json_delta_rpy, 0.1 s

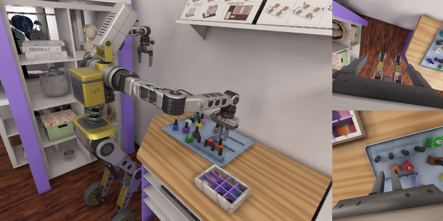R 324 -606 109, 0 0 -100, 5 100 0, 18. L 391 101 335, 0 0 -100, 0 -100 0, 110. Base. Camera -452 -981 628, 64 64 -43, 72 -69 5

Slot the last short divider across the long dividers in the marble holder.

{"right": {"position": {"x": 19.3, "y": 13.2, "z": 0.9}}}
